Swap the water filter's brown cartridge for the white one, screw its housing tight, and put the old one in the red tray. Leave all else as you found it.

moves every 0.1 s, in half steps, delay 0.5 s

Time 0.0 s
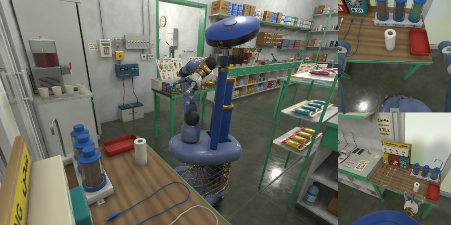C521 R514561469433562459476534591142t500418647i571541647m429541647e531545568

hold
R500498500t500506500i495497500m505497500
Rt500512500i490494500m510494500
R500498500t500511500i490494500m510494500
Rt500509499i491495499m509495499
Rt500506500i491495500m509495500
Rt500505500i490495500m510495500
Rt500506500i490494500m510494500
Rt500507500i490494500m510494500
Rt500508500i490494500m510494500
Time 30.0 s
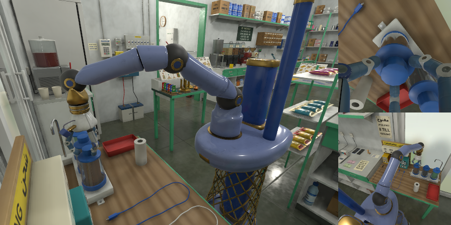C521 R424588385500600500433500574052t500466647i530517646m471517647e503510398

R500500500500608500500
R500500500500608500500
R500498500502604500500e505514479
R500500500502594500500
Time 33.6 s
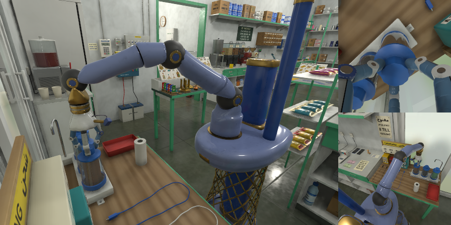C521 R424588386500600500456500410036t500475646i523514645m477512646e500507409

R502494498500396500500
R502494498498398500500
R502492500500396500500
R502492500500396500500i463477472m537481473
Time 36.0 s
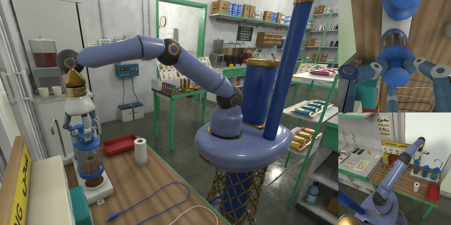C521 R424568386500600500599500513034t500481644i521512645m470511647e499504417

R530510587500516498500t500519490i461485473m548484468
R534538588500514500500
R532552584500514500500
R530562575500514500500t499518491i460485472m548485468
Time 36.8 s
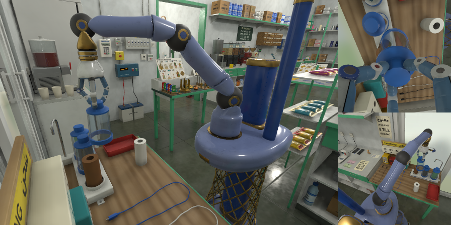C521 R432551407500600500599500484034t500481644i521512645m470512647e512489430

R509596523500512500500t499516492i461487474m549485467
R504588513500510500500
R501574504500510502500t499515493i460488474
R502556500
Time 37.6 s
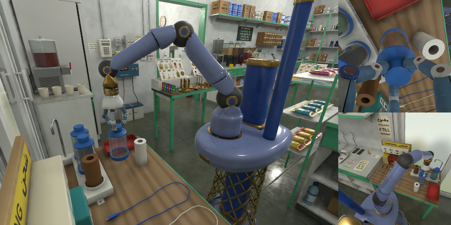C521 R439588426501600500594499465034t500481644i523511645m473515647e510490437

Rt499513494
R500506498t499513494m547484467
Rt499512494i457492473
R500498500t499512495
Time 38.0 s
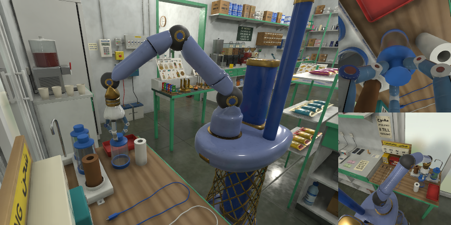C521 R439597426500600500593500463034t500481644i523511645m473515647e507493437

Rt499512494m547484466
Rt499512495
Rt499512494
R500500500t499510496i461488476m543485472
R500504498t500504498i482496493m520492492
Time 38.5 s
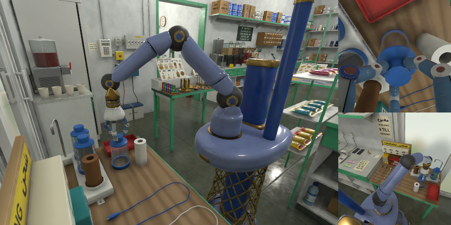C521 R439597426500600500593500462034t500481644i523511645m473515646e507493437

R502506498500498500500t500499500i500501500m500500501
R502504498i500502500m499501500
R500502498500498500500t500499500i500502500m499502500
R500500498t500498500i500502500m499501500
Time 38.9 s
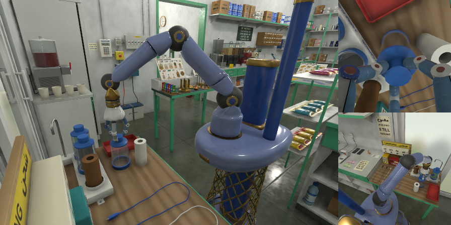C521 R439597426500600500593500463034t500481644i523510645m473515646e507493437

R502496498t500499500
R500486498t500490501i505506501m495504500
R500476500t500494501i502505501m499502500
R500460500500502502500t500490501i506506501m496503500
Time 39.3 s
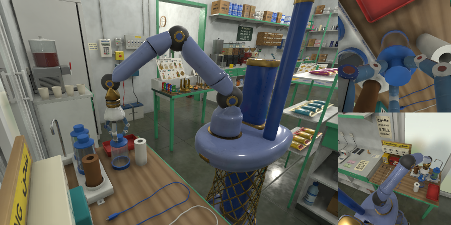C521 R439597426500600500593500464039t500479645i526511645m471516647e507493437

R499442496499502506500t500487501i510507501m492505500
R495440479496504514500t500483500i513508500m488507499
R488448458493506519500t500486500i510506500
R481468437491508519500m495503500
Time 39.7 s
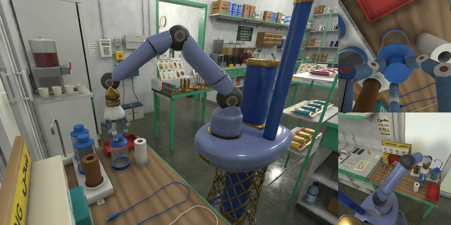C521 R439595426500600500593500464050t500471646i529515646m468518647e508492437

R475492422491508519500m500501500
R472506413493506519500m501500500
R471508407493506519500
R473508411491506519500
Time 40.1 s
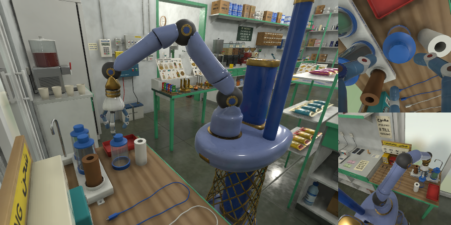C521 R437583421490599497592508461078t500454646i540523647m458524647e515486435

R474508417491506519500
R479520434491506517500
R485534451491506517500
R492550473494504513500
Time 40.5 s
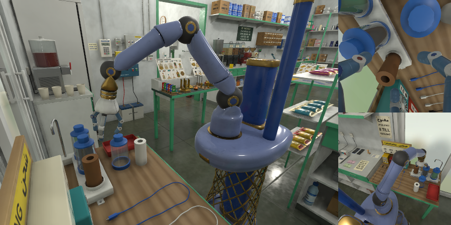C521 R431582402477597493588518456082t500451646i543524647m457525646e515486429

R497558490497504508500t500502500i498499500m501499500
R500564498497502504500t500505500i496498500m504497500
R500562502i496498500
R502552502t500505500i496498500m504497500
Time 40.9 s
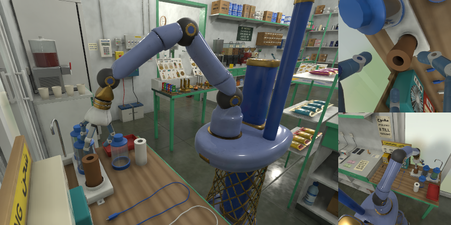C521 R426587387464593488583526450082t500451646i543524647m457525646e513488422

R502538500t500505500i496498500m504498500
R502522502t500505500i496498500m504498500
R500508502t500505500i496498500m504498500
Rt500505500i496497500m504498500
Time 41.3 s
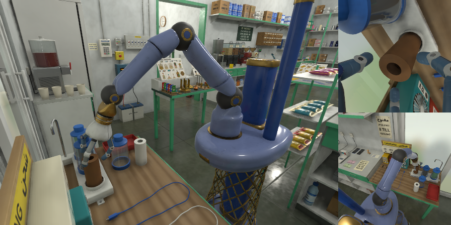C521 R425600386461591487581527449075t500455646i540523647m460523646e509493419

Rt500505500i496497500m504498500
Rt500499500i495497500m504498500
Ri495498500m504498500
Rt500501500i499500500m501500500
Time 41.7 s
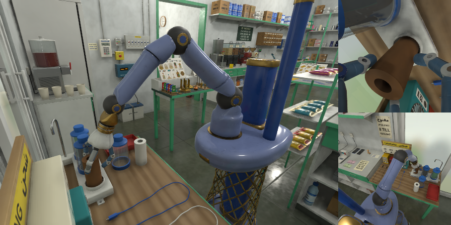C521 R425605386461591487581528449065t500461646i536521647m464520647e507495418

Rt500512498i490494497m510494497
Rt500522493i478487490m522487491
Rt500529488i467481482m533480482
R500500500
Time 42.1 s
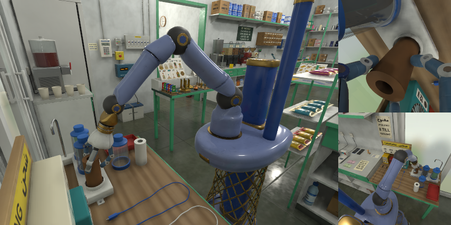C521 R425605386461591487581528449058t500461647i531518647m468519647e507495418

Rt500527489i470481483m531479483
Ri470481484
hold
hold
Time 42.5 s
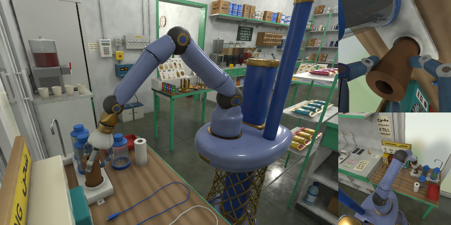C521 R425605386461591487581528449053t500465646i529517646m470519646e507495418

R500488500m530478484
R500472500
R500450500
R498432502500504500500
R499416506500506500500
R501402510500508498500
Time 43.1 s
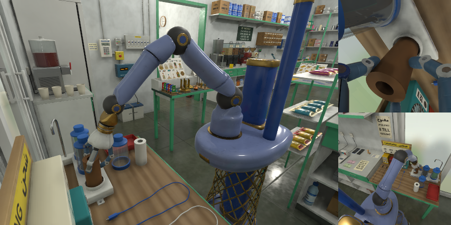C521 R425605386461591487581527449053t500466646i529517646m470519646e507495418

R502398525500512498500i471480484m530477483
R502400539500514498500e544466515
R504410555500514498500e542470518
R506420572500512498500e539472526
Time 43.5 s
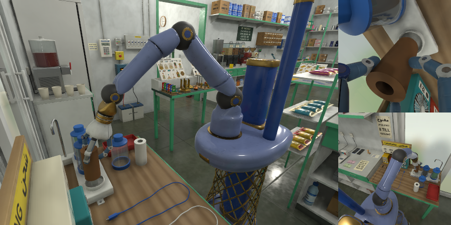C521 R425591387460591488580528447052t500466646i528517646m470519646e513489420

R505436588500512498500
R506450596500512498500
R507466602500512498500
R507476606500512498500m529476483
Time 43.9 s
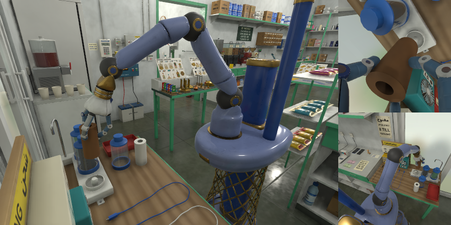C521 R426570395461592492575527439052t500465646i528517646m470519646e522482424

R508486608500512498500
R508496608500512498500
R509510606500514498500
R507522602500514500500
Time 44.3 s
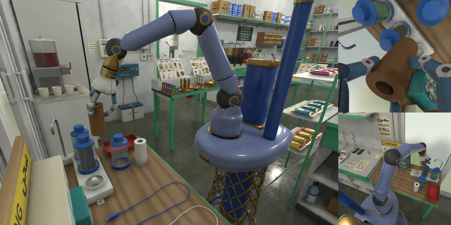C521 R428558415461592495569526433052t500465646i528517646m470519646e529477431

R508540596502514500500
R507558588502516500500
R506574572502516500500i473480484
R506588557502516500500
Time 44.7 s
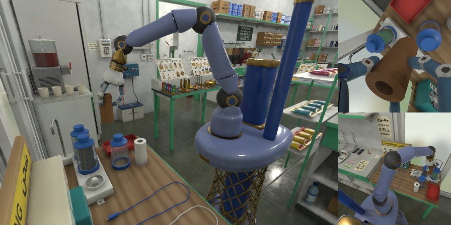C521 R430558438462592498563525426052t500465646i528517646m470518646e531476437

R504596539502514500500
R502602527500514500500
R502596514500512500500
R503586507502510500500
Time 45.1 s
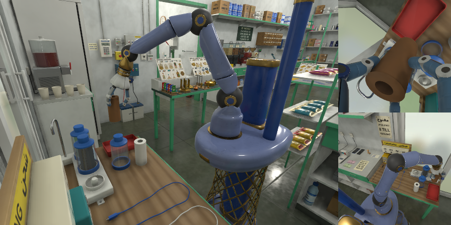C521 R431570458462592503554525420052t500465646i528517646m470518646e528478442

R502564500502506502500
R500542498500504502500i473480485
R500520498500502500500
R500506498
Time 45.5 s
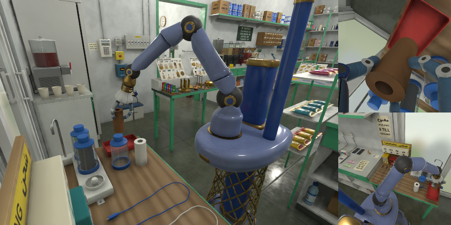C521 R432591465463592507546525415052t500465646i528517646m470518646e519484446

hold
hold
R500518500498500500500
R502536500496500497500
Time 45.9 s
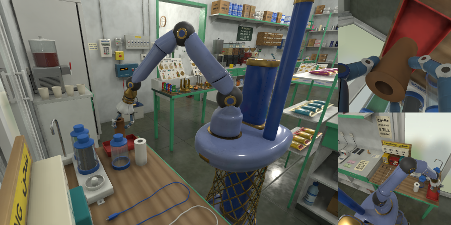C521 R432602465462592509543526413052t500465646i528517646m470518646e513488446

R502544502496500497500i474480485
R500542502
R500534500
R502524498
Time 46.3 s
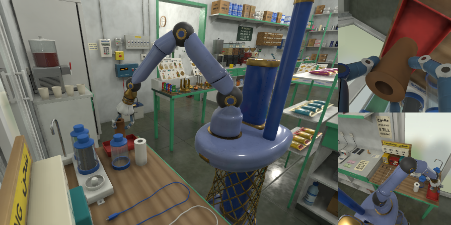C521 R432603465463592508543525413052t500465646i528517646m470518646e513489446

R502512498
hold
Ri475480486m529476483
hold
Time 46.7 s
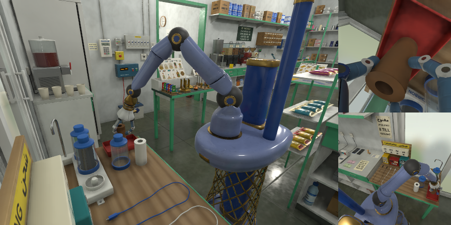C521 R432612465464593507543523413052t500465646i528516646m470518646e508494449

R500500500500500500500
hold
hold
hold
R500500500
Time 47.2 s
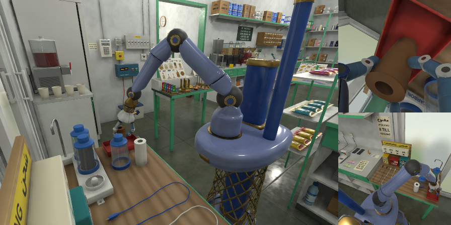C521 R432613465463593507543524413052t500465646i528516646m470518646e508494449

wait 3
Rt500526490i476483488m529478484
R500502500t500513497i488491496m514488495
R500504502500498500500t500499500i500499500m500500501
Ri501500500m499500500
R500502502t500499500i501501500m499501500
R500500500t500499500i502501500m499501500
R500496500t500500499i501500500m500500499
R500486500t500494500i507504500m495503500
R500472500t500489500i511507500m491505500
R500454500
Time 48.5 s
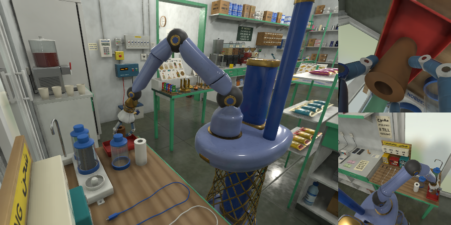C521 R432614465463593507544524413057t500462646i529517646m468519646e508495449

R500438500t500495500i507504500m494503500
R500424498
R507422493498498500500
R523436479496498499500
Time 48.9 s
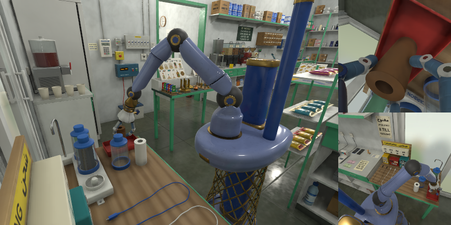C521 R432612465463593507544524413064t500458646i534519646m465521646e509493449

R538456461496498499500
R552480445498498500500
R562500436498498500500
R566508433496496499500
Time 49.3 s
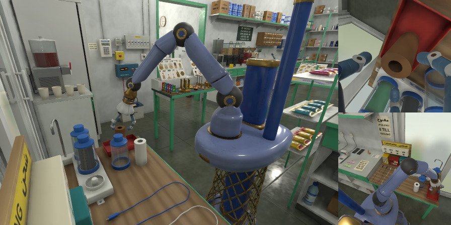C521 R433597464463593507544524414081t500451646i542524646m458524646e518485447

R569510429496496499500
R569510431496498501500
R566510433
R557510444498498500500
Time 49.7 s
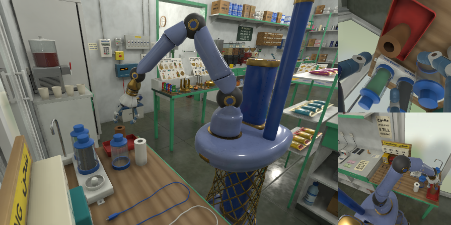C521 R442590455462592504545523414081t500451646i542524646m458524646e528478442

R543510456
R526516472498498498500
R514522484498498500500
R507516495
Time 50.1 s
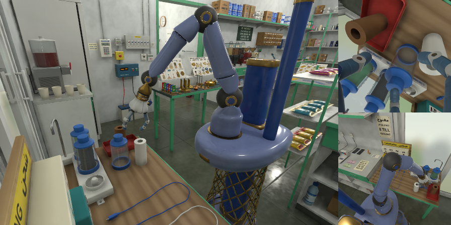C521 R457592440461592501546521414081t500451646i542524646m458524646e537474436

hold
hold
R500500500
R500502500t500501500i498499500m501499500
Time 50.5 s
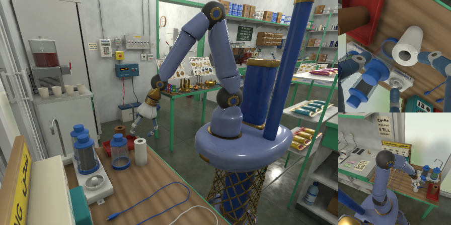C521 R465595431461592500548520414081t500451646i542524646m458524646e539473432

R500514502i499500500m501500500
R499530504
R497546504500502500500
R500556502t500503500i498498500m502498500
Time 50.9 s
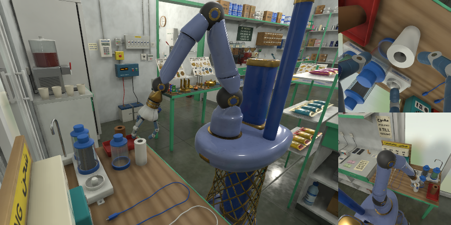C521 R465596431461592500548520414081t500451646i542524646m458524646e538473433

R500552500t500505500i496497500m504497500
R502542500
R502532500t500505500i496498500m504498500
R500524500t500504500i496498500m504498500
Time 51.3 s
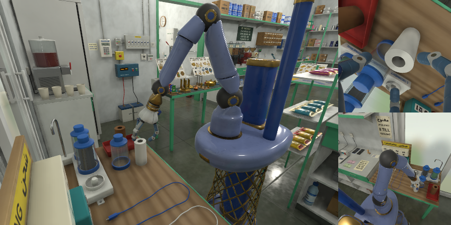C521 R465602431461592500547520414080t500452646i541524646m458524646e532476432

R500514500t500504500i496498500m504498500
Rt500504500i496498500m504498500
Rt500504500i496498500m504498500
Rt500504500i496498500m504498500
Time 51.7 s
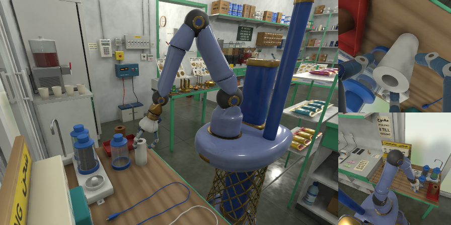C521 R465612431461592500547520414071t500457646i538522646m462522646e523480431

Rt500504500i496498500m504498500
Rt500504500i496498500m499500500
Rt500500501i500499500m501499500
Rt500510497i488493496m514492496
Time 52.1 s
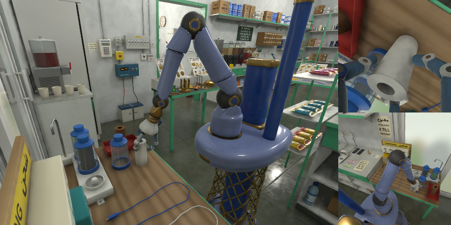C521 R465614431461592500547520414061t500462646i533519646m466520646e521482430

R500498500t500520493i476485490m527484489
R498486500t500528488i467481482m534480482
R500472500t500526489i468482483m532480483
R500452500500498500500
R500432500500496498500
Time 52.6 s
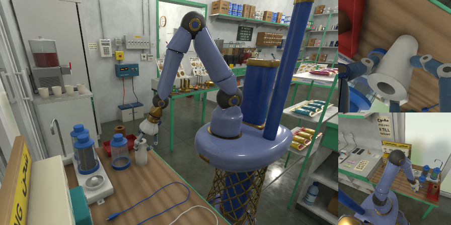C521 R465614431461592500547520414055t500465647i530517646m469518646e521482430

R498412500498494498500
R498400498498494500500e588466517
R495398493500494500500
R486396484500492498500
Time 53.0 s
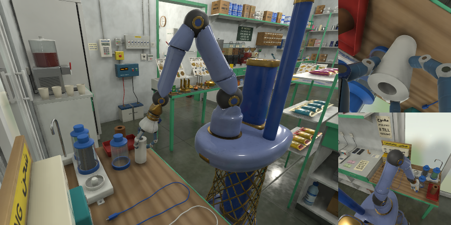C521 R465608431461592500548520414051t500467646i529517646m471518646e527478431

R475402476500492498500
R467408465500490498500
R455420449500490498500
R444436439498492500500
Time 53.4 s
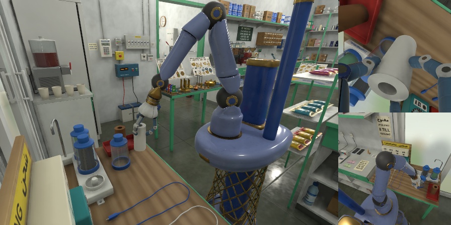C521 R465588431461592498551520416051t500467646i529517646m471518646e545471434

R437456432498492500500
R434470428500492500500
R432484423500492500500
R431498421500492500500
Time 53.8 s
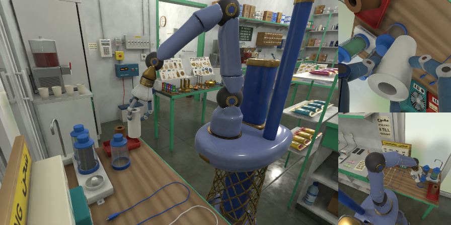C521 R458568423463593496557519420051t500467646i529517646m471518646e552470433

R432514423500492500500
R434528426498494502500
R443548435498492502500
R453568447500492502500
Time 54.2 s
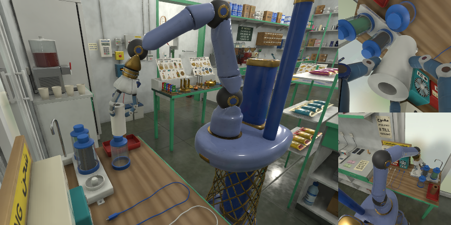C521 R444560408464593494562519424051t500467646i529517646m471518646e540473430

R467586463500492502500i468483483m531479483
R481596479498492502500
R491594493498494502500
R498582500500494502500
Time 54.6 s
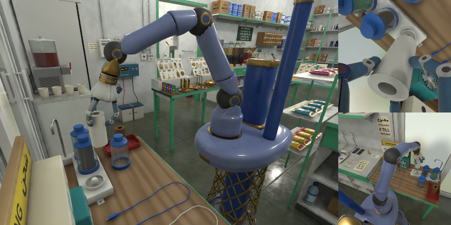C521 R430566392466594492566518427051t500467646i529517646m471518646e523481425

R502562500
R504542503
R502522502
hold
